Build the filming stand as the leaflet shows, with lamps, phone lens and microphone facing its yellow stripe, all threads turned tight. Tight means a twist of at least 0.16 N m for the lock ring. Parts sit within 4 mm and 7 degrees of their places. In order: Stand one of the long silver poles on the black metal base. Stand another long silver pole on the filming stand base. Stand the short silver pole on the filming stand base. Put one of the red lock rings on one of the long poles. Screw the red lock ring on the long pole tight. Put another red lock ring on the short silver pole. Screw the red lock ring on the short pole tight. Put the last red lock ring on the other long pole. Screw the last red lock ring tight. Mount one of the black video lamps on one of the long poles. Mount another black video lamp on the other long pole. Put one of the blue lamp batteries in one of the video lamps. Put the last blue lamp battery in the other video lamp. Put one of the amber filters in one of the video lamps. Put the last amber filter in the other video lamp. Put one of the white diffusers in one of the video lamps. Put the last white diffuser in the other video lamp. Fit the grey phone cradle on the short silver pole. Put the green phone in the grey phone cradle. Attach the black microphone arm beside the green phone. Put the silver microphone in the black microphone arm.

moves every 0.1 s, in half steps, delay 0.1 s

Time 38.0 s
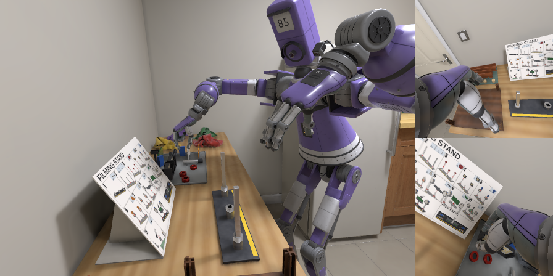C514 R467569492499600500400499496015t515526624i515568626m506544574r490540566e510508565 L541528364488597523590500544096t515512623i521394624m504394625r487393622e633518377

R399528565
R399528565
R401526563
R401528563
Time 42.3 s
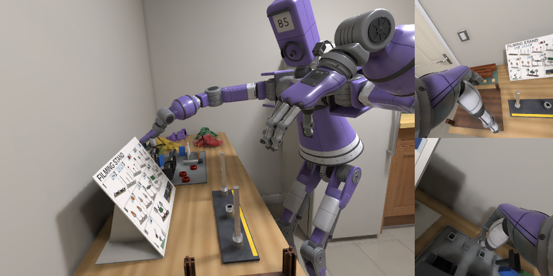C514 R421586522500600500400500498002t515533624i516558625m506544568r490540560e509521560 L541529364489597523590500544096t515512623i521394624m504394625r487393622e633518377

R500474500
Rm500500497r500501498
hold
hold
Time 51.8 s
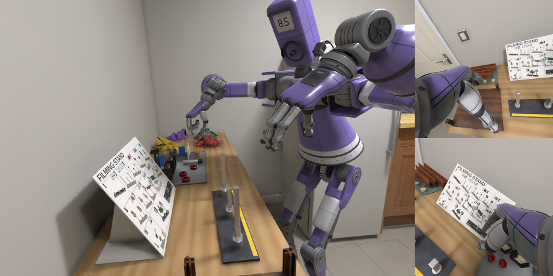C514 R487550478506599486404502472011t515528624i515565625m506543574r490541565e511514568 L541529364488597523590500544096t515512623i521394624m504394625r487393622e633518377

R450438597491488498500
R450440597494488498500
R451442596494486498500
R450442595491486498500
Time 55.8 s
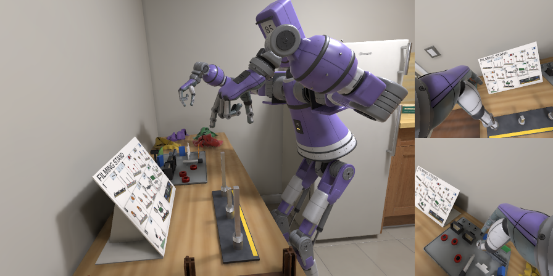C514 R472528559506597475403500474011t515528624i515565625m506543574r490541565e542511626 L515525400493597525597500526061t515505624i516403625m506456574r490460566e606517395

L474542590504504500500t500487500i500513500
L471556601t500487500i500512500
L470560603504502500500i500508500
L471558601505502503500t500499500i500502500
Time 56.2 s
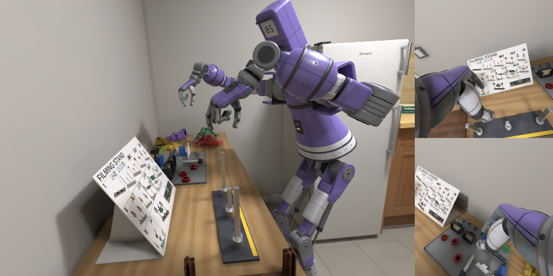C514 R472529559506597475403500474011t515528624i515565625m506543574r490541565e542511626 L509534419493596527597500524038t515489624i516418625m506456574r490460566e603520395

L471556601505504503500t500497500i500504500e466522510
L472558604504504500500t501487499i501514499m500500498r500500498
L471558601504502500500t500499500i500502500m500501500r500500501
L470560603504502500500i499496500r500500501
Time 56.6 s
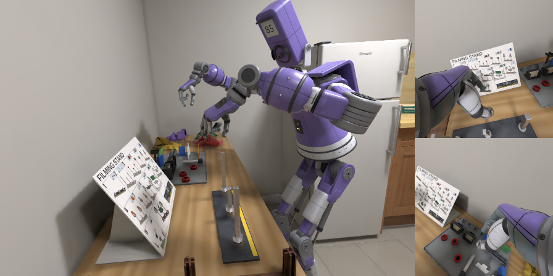C514 R472528559506597475403500474011t515528624i515565625m506543574r490541565e542511626 L503546440494595530598500522025t516481624i516427625m506456573r490460565e595525398

L472560604504504502500
L472556600504504502500m500500501
L471558601504504502500e441536538
L470558603504502502500e441536545
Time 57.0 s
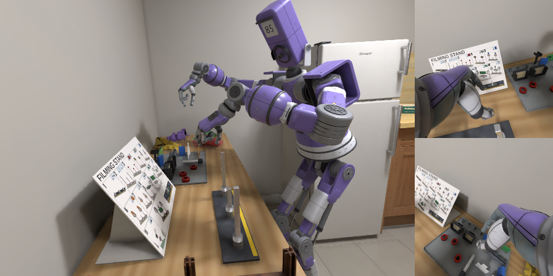C514 R472528559506597475403500474011t515528624i515565625m506543574r490541565e542511626 L497558462494594533598499520033t515487624i515420625m506457574r490460566e583534404

L470558603504502502500e442540552
L471558601504502502500e446542556
L473560602504502500500
L473558602504502500500
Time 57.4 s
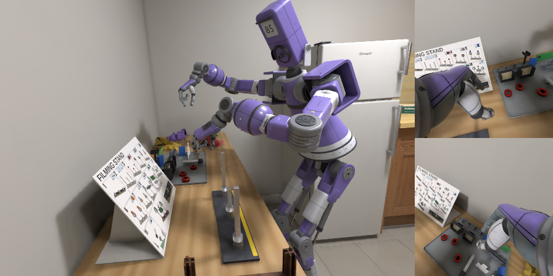C514 R472528559506597475403500474011t515528624i515565625m506543574r490541565e542511626 L491571484494593536598500518034t515487624i515420625m506457575r490460566e570542415

L472556600504504502500
L471558601505504503500
L470558603e462534579
L472558600504502502500e465526581
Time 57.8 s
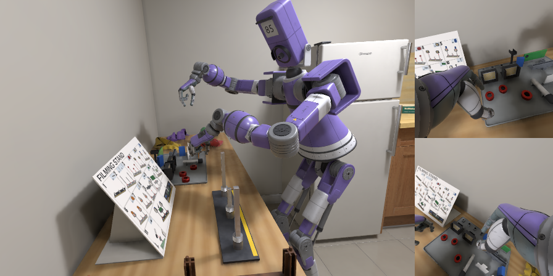C514 R472529559506597475403500474011t515528624i515565625m506543574r490541565e542511626 L485583506495592539599499516034t515487624i515420625m506457575r490460566e560551431

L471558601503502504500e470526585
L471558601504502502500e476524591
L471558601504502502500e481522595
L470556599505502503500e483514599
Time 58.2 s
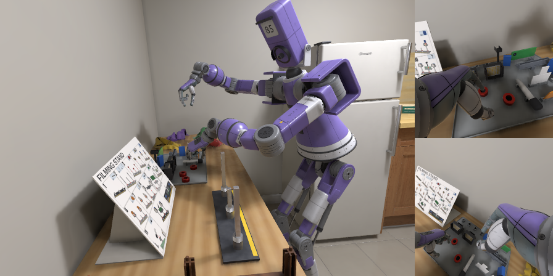C514 R472528559506597475403500474011t515528624i515565625m506543574r490541565e542511626 L479595528495591541599499514034t515487624i515420625m506457575r490460566e554556450

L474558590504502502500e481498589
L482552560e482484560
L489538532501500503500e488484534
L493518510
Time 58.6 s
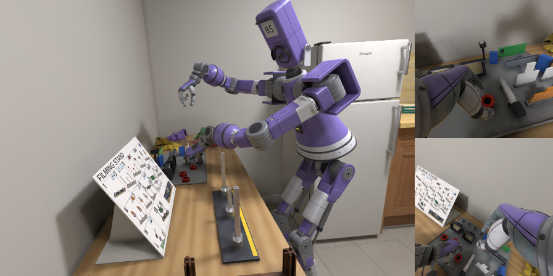C514 R472529559506597475403500474011t515528624i515565625m506543574r490541565e542511626 L474607545495590543599499512034t515487624i515420625m506457575r490460566e550556468

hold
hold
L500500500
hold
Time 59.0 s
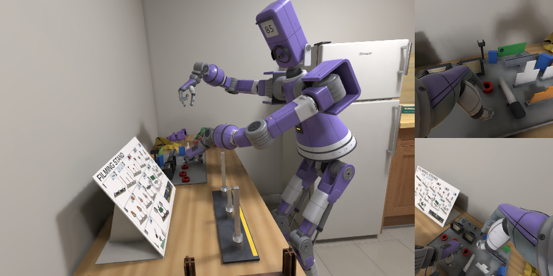C514 R472528559506597475403500474011t515528624i515565625m506543574r490541565e542511626 L474608545495590543599500512034t515487624i515420625m506457575r490460566e549555469

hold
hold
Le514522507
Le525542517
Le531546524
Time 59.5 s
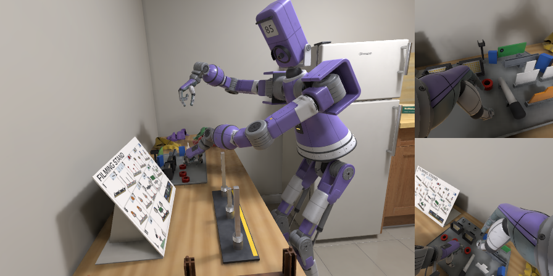C514 R472528559506597475403500474011t515528624i515565625m506543574r490541565e542511626 L474608545494590543599500512034t515487624i515420625m506457575r490460566e550557470

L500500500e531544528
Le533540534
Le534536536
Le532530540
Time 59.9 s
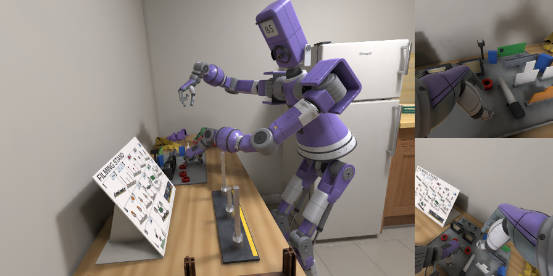C514 R472529559506597475403500474011t515528624i515565625m506543574r490541565e542511626 L474608545495590543599500512034t515487624i515420625m506457575r490460566e557566476

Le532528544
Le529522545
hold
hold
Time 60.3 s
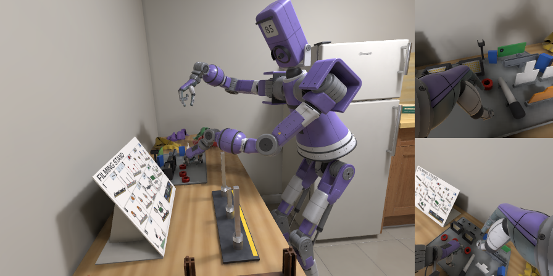C514 R472529559506597475403500474011t515528624i515565625m506543574r490541565e542511626 L474608545495590544599500512034t515487624i515420625m506457575r490460566e563572485

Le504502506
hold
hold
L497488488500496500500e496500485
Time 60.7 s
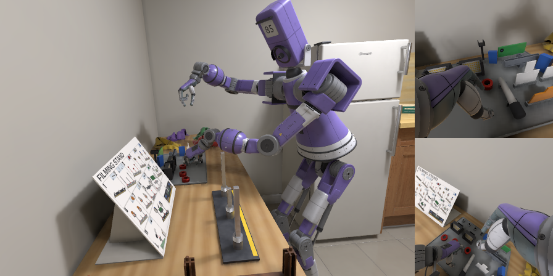C514 R472528559506597475403500474011t515528624i515565625m506543574r490541565e542511626 L474608545495590543599500512034t515487624i515420625m506457575r490460566e564572486

L494478471500488500500e491498469
L490484442500476500500e490498446
L486494415500466500500e491498431
L483500398500460500500e489494421
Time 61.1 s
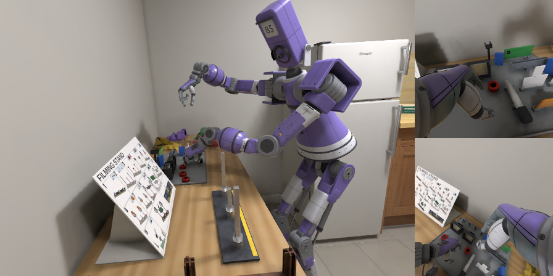C514 R472528559506597475403500474011t515528624i515565625m506543574r490541565e542511626 L473605539491590543598500521034t515487624i515420625m506457575r490460566e563572480

L484500396500460500500e489488426
L484500396500460500500e497492443
L484502405500462500500e505500467
L489512435500472500500e507504486
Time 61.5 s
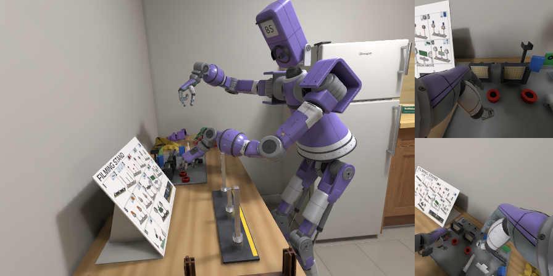C514 R472528559506597475403500474011t515528624i515565625m506543574r490541565e542511626 L468605517478590538587501549034t515487624i515420625m506457575r490460566e561570465

L493520463500484500500
L496518485
hold
hold
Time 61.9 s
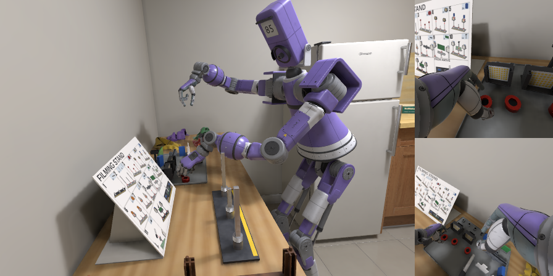C514 R472529559506597475403500474011t515528624i515565625m506543574r490541565e542511626 L467608507473590535580500560034t515487624i515420625m506457575r490460566e563571463

hold
L500512500
L501524498
L503530499
L500526500
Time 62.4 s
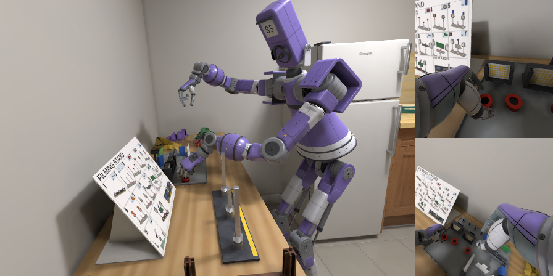C514 R472529559506597475403500474011t515528624i515565625m506543574r490541565e542511626 L467611507473590535580500560034t515487624i515420625m506457575r490460566e563572464

L500518500
hold
hold
Lt499496500i500503500
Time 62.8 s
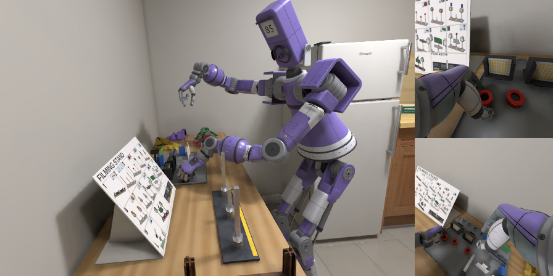C514 R472528559506597475403500474011t515528624i515565625m506543574r490541565e542511626 L467614507473590535580501560034t515487624i515420625m506457575r490460566e564573464

Lt499491500i500508500
Lt499498500i500503500
Lt500491499i501508499m500500498r500500499
Lt501481496i502517496m500500497r500500497
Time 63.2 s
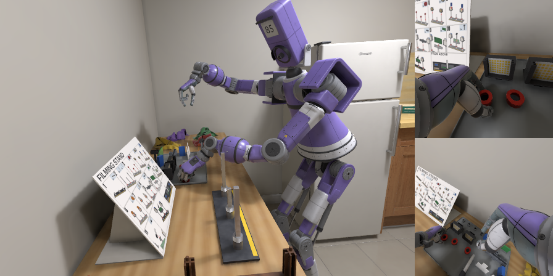C514 R472528559506597475403500474011t515528624i515565625m506543574r490541565e542511626 L467614507473590535580500560026t515482625i515425625m506457575r490460566e564573464

Lt502471492i503527492m500500497
Lt502472492i503526492m500500497r500500497
Lt501476493i503524493m500500497r500500497
Lt501477494i504522494m500500497r500500497
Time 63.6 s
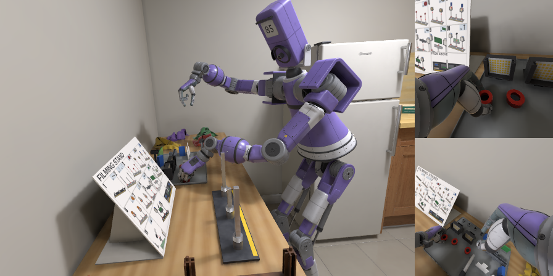C514 R472529559506597475403500474011t515528624i515565625m506543574r490541565e542511626 L467614507473590535580500560019t516477624i515429624m506457571r490460563e564573464

L500496500m500500497r500500497
L500490500m500500497r500500497
L499484502
L499480502m500500497r500499497
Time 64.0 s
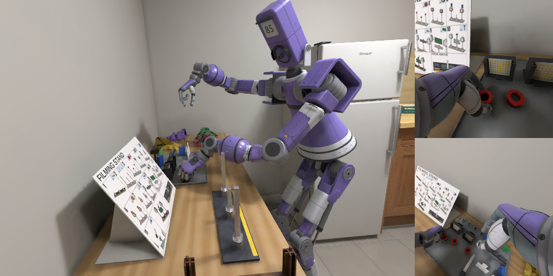C514 R472529559506597475403500474011t515528624i515565625m506543574r490541565e542511626 L467613507473590535580500560019t515477624i516429625m506457567r490459559e564573464

L500486500
hold
Lt503477493m500499498r500499499
hold
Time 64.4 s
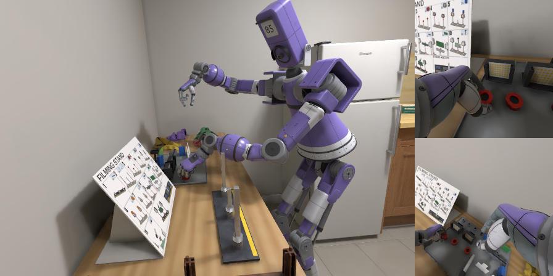C514 R472528559506597475403500474011t515528624i515565625m506543574r490541565e542511626 L467611507473590535580500560019t515477624i516429625m506456564r490458556e563572464

L500496500
L500472500
L500444500
L503420490e485482481
L509410478500498500500e485480471
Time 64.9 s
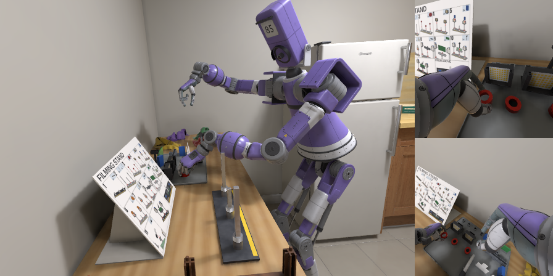C514 R472528559506597475403500474011t515528624i515565625m506543574r490541565e542511626 L467605507473590535580501560019t515476624i516429625m506456563r490458556e563571463

L522420451501496498500t503476493i502525492m500499500r500499500e499488455
L533436423501494498500t504473492i503527491e516498439
L541454402501492498500e529502427
L546462391501490498500e538502423
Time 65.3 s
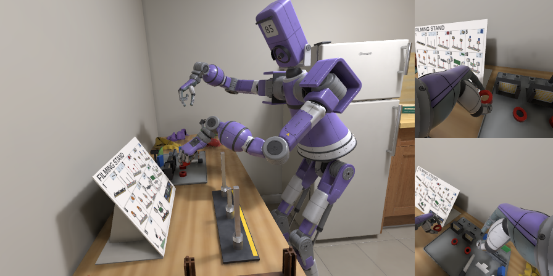C514 R472529559506597475403500474011t515528624i515565625m506543574r490541565e542511626 L471588497472590535578500562020t516477624i515429625m506455563r490457556e563569454

L545466389501490498500e544500423
L544466390501492498500e545496426
L547466389501490498500e547492427
L547466389500490500500e549486431
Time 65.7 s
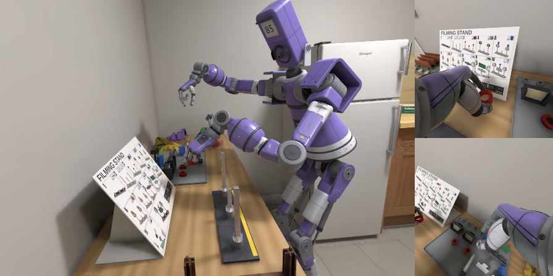C514 R472529559506597475403500474011t515528624i515565625m506543574r490541565e542511626 L480580474470589533574499568020t516476624i517429625m506455563r490457556e571569438

L545464389500490500500
L545464389501492498500
L547466389501492498500
L547466389501490498500
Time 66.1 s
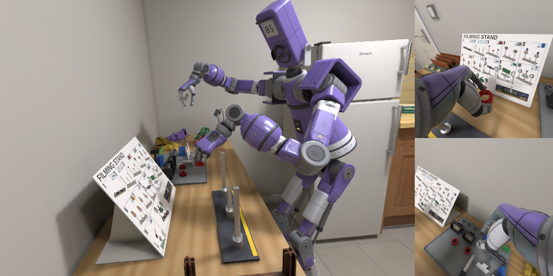C514 R472528559506597475403500474011t515528624i515565625m506543574r490541565e542511626 L490572451468589532569499573020t516476624i517429625m506455563r490457556e582566423

L545466393501490498500e556468445
L544464390501490498500e557462446
L545464389501490498500
L545464389500490500500
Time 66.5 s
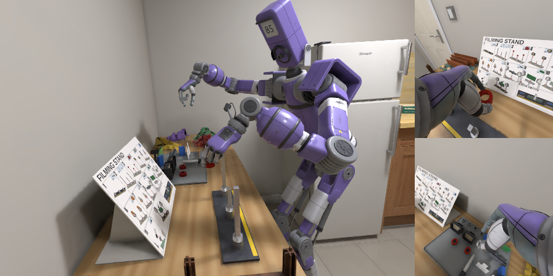C514 R472529559506597475403500474011t515528624i515565625m506543574r490541565e542511626 L499565427466589530564498577020t516476624i517429625m506455563r490457556e594559412

L545464393500490500500
L545466393501490498500
L543470397501492498500
L538480407500492500500
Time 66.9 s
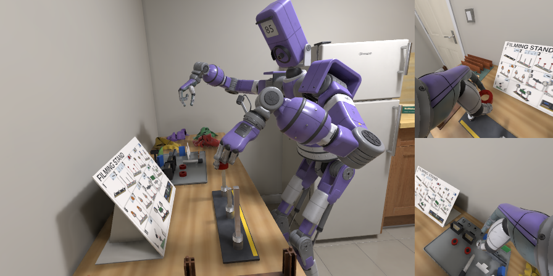C514 R472528559506597475403500474011t515528624i515565625m506543574r490541565e542511626 L509557404465589528558497582020t516476624i517429625m506455563r490457556e606551404

L528506433
L517534461500496500500
L506546483
L503542495
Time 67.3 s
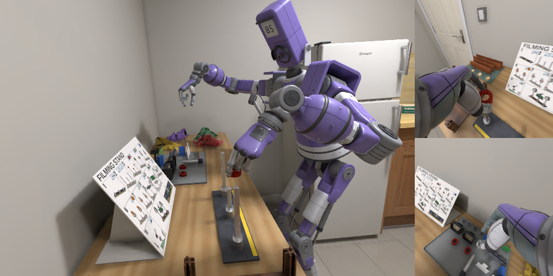C514 R472528559506597475403500474011t515528624i515565625m506543574r490541565e542511626 L515558389464589527555497584020t516476624i517429625m506455563r490457556e614549402

L500526500
L499510502
hold
hold
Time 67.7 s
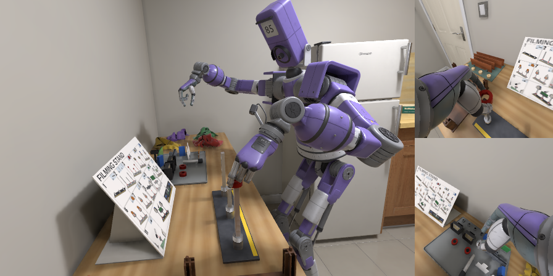C514 R472528559506597475403500474011t515528624i515565625m506543574r490541565e542511626 L515564389463589527554497584020t516476624i517429625m506455563r490457556e616551403

L500502500
L500506500497500501500
L503510499
L503510499t504473492
L503510499497500501500
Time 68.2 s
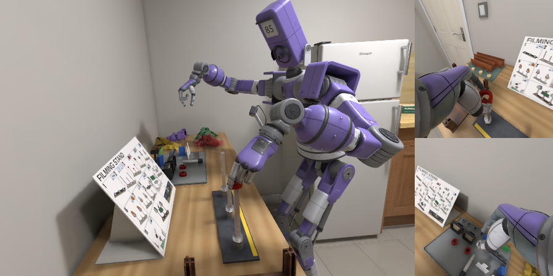C514 R472528559506597475403500474011t515528624i515565625m506543574r490541565e542511626 L515565388463589526554498584020t516476624i517429625m506455563r490457556e616552403

L500510500
L500510500
L500512500498500499500
L501512498
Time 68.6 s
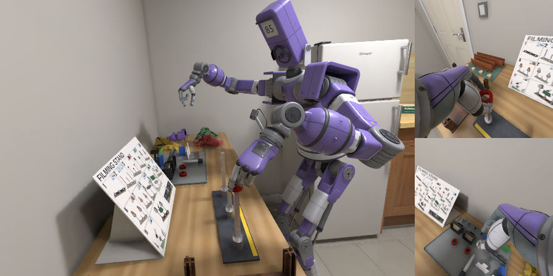C514 R472528559506597475403500474011t515528624i515565625m506543574r490541565e542511626 L515567388463589525554499584020t518476624i517429625m506455563r490457556e617553404

L500512500
L500508500
hold
Lt502474492
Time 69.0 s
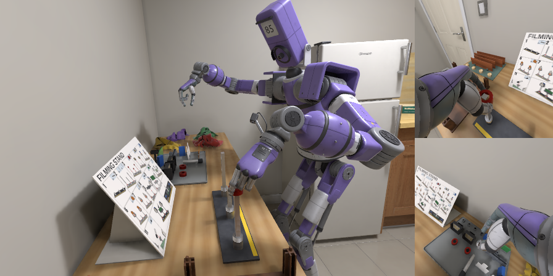C514 R472528559506597475403500474011t515528624i515565625m506543574r490541565e542511626 L516570388463590524554500584020t518476624i517429625m506455563r490457556e618554404

hold
hold
L501514503500484500500
L501530503500468500500
L502548505500450500500
